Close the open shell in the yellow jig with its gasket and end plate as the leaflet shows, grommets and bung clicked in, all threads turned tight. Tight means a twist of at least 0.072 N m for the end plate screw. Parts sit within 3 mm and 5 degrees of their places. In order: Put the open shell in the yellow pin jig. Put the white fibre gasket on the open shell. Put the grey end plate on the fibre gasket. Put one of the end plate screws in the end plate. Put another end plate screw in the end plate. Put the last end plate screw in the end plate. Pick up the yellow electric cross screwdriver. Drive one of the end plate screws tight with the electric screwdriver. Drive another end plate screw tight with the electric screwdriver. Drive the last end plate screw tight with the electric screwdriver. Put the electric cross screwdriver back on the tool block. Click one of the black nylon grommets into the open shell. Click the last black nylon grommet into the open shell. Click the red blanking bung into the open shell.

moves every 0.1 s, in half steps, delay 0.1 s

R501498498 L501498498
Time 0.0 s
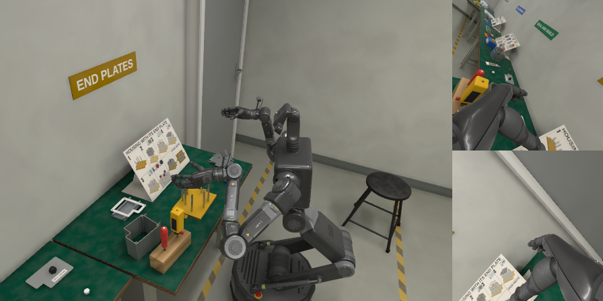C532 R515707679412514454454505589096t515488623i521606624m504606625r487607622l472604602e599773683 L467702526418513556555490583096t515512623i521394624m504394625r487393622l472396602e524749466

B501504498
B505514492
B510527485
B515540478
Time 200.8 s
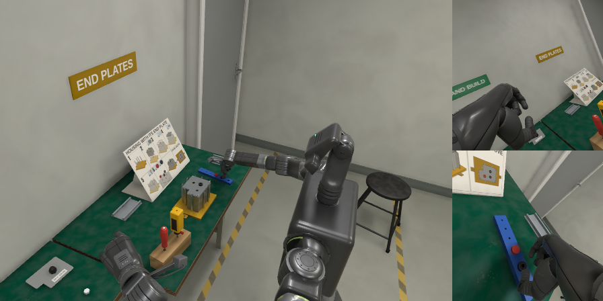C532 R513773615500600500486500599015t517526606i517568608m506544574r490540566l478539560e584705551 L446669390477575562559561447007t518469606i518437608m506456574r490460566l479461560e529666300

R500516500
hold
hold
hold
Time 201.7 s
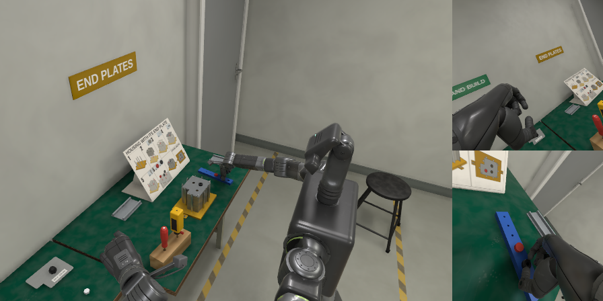C532 R513776615500600500486500599008t517531606i518563608m506544574r490540566l478539560e582706550 L446669390477575562559561447007t518469606i518437608m506456574r490460566l479461560e529666300

Rt500499499i500499499
Rt501502498i501497498m500500498r500501498l501500498
Rt501506497i501495497m500500497r500500497
Rm500500497r500500497l501500497
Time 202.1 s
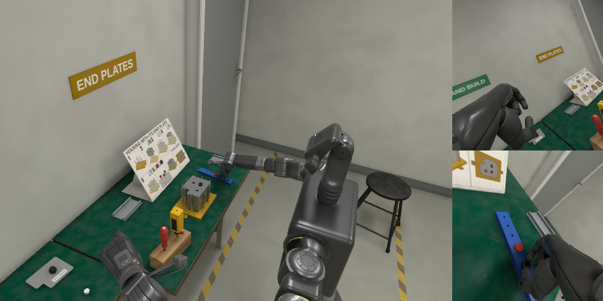C532 R513776615500600500486500599007t517530606i518561607m506544574r490540565l478539559e582706550 L446669390477575562559561447007t518469606i518437608m506456574r490460566l479461560e529666300

Rt501508497i501492497m500500497r500500497
Rm500500497r500500497l501500497
Rm500500497r500500497
Rm500500497r500500497l500500498
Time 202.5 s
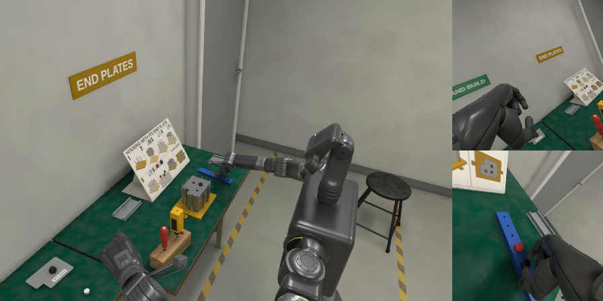C532 R513776615500600500486499599007t517531607i518561608m506544569r490540561l479539555e582706550 L446669390477575562559561447007t518469606i518437608m506456574r490460566l479461560e529666300

Rm500500497r500501497l500500498
R500488500
R500476500m500500497l500501498
R495464497
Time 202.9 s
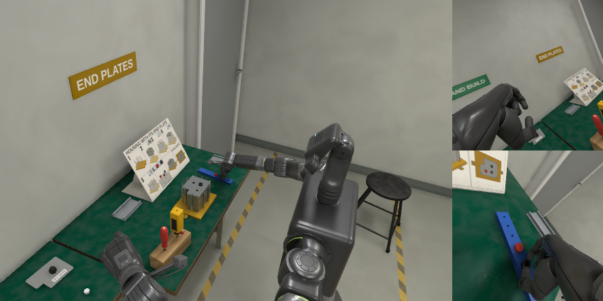C532 R513776615500600500486500599007t517531607i518561608m506544566r490541558l479539553e582706550 L446669390477575562559561447007t518469606i518437608m506456574r490460566l479461560e529666300

R487458489m500501498r500501499e504482511
R470448474497500501500e496480509
R454440462496500503500m500501499r499501499l500501499
R443432452496500505500
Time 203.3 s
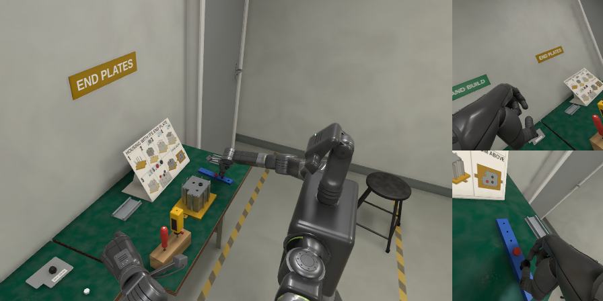C532 R509766611499600500486500599007t517531607i518561608m506545563r490541557l478540552e582702552 L446669391477575562559561447007t518469606i518437608m506456574r490460566l479461560e529666300

R437426447496498505500
R437426443495498502500r500501499l500501500
R438428436495498502500
R438434432
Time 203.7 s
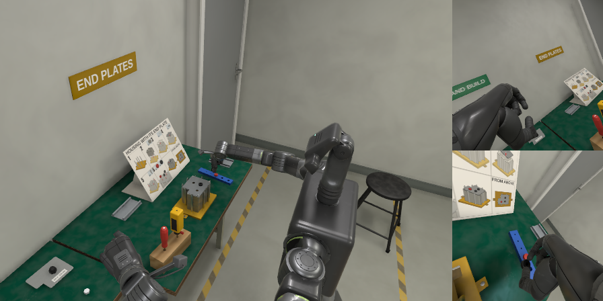C532 R496752600497600497485503599007t517531607i518561608m506545563r490542556l478542551e576700551 L446669390477575562559561447007t518469606i518437608m506456574r490460566l479461560e529666300

R437442427
R437458418e448492484
R440476413501500498500
R447504412502500496500
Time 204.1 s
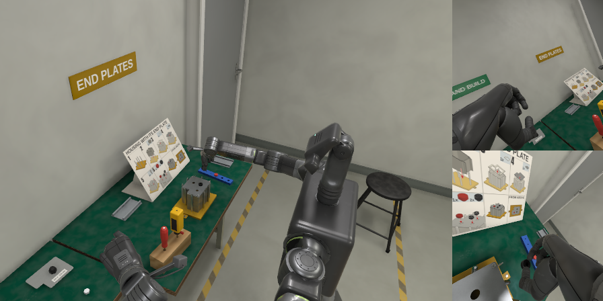C532 R484742584496600496485503599007t517531607i518561608m506545563r490543556l478542551e566699548 L446669390477575562559561447007t518469606i518437608m506456574r490460566l479461560e529666300

R457526419504502495500
R474534439506502496500
R487526463505502498500
R497514483
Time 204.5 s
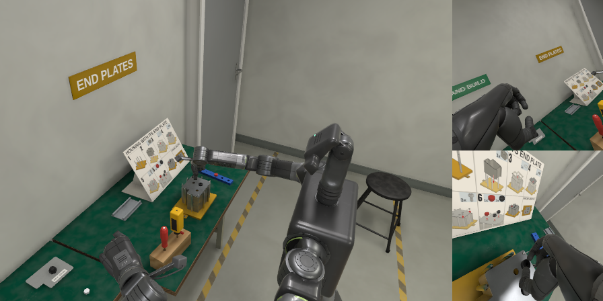C532 R476746571499600499486501599007t517531607i518561608m506545563r490543556l478542551e560702543 L446669390477575562559561447007t518469606i518437608m506456574r490460566l479461560e529666300

R500504496501500498500
R504500502
hold
hold
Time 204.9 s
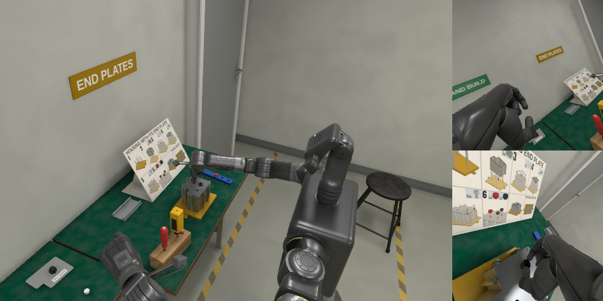C532 R476748568500600500486500599007t517531607i518561608m506545563r490543556l478542551e559703541 L446669390477575562559561447007t518469606i518437608m506456574r490460566l479461560e529666300

hold
hold
R503498504
hold
R504496502
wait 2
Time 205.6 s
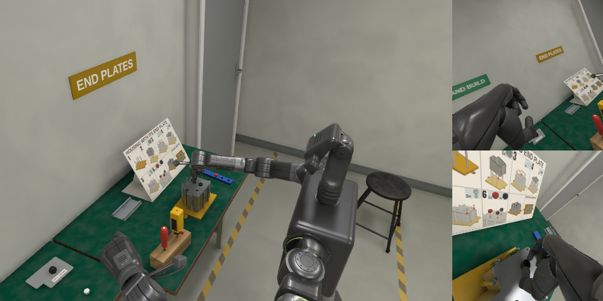C532 R476747569500600500486500599007t517531607i518561608m506545563r490543556l478542551e559703542 L446669390477575562559561447007t518469606i518437608m506456574r490460566l479461560e529666300

hold
R504502502
R505506503
R505508503
R504506502
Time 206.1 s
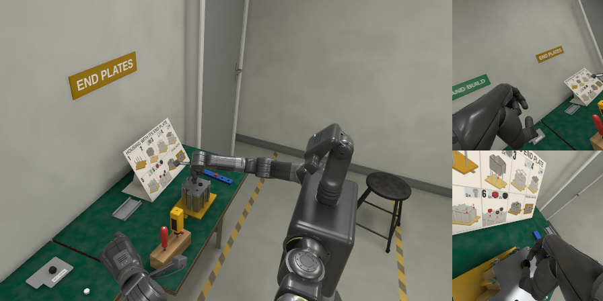C532 R476748569500600500486500599007t517531607i518561608m506545563r490543556l478542551e559703542 L446669390477575562559561447007t518469606i518437608m506456574r490460566l479461560e529666300

hold
hold
hold
R503502499t502513492i502488494m500500501r500500501
R503506499t503519488i504482490
